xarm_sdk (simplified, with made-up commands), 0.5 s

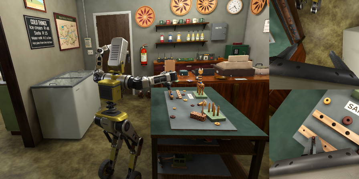R 580 -303 66, 48 -15 -87, -30 -96 0, 10. L 448 191 368, 0 0 -100, 0 100 0, 110. Base. Camera -1117 -907 635, 81 50 -30, 52 -86 -5
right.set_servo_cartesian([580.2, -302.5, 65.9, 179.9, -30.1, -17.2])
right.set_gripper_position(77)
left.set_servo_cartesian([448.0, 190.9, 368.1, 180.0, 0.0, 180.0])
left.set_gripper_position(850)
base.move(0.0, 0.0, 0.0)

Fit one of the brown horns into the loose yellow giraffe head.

right.set_servo_cartesian([577.9, -306.8, 89.0, 180.0, -30.1, -17.2])
right.set_gripper_position(0)
base.move(-0.1, 0.0, 0.0)
